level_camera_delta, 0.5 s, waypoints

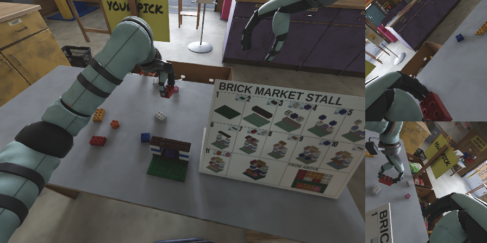R 168 149 330, 0 100 0, -49 0 87, 52, tips 13 7 104, 18 71 105, 3 71 105. L -46 314 406, 6 99 -9, -36 -7 -93, 42, tips 12 -12 105, 17 -66 105, 3 -66 105. Base. Camera 1270, 1 77 64, 100 -2 0

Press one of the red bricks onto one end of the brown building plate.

R499500500500500500501t500501500i500500500m500500500 L467520384493486496485t503472493i499519496m500511497 B500500500
